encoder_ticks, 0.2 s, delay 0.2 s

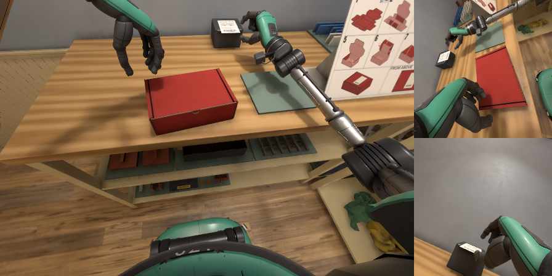R joints 47 40 -30 82 11 1 49, 744 -237 112, 82 39 -43, 47 -1 88, 17, tips 15 24 125, 15 69 125, 6 44 74, -10 40 66, -21 39 60. L joints 80 28 -43 99 75 -106 -2, 498 84 141, -13 22 -97, -49 84 25, 40, tips 15 -19 124, 21 -74 126, 4 -75 126, -13 -75 122, -28 -77 109. Torso joints 200. Base. Head -9 47. Camera 153 -12 354, 53 -10 -84, -15 -99 3
2584,2504,1708,2979,2176,2064,2609,17,15,24,125,15,69,125,6,44,74,-10,40,66,-21,39,60,2955,2372,1561,3175,2902,846,2024,40,15,-19,124,21,-74,126,4,-75,126,-13,-75,122,-28,-77,109,200,0,0,2048,1950,2583

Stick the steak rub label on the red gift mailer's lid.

2685,2400,1644,2762,2155,2156,2590,17,15,23,125,15,69,125,7,44,75,-10,40,66,-21,39,60,2954,2372,1561,3175,2902,846,2024,40,15,-20,124,21,-75,126,4,-75,126,-13,-75,122,-28,-76,109,200,0,0,2048,1950,2583
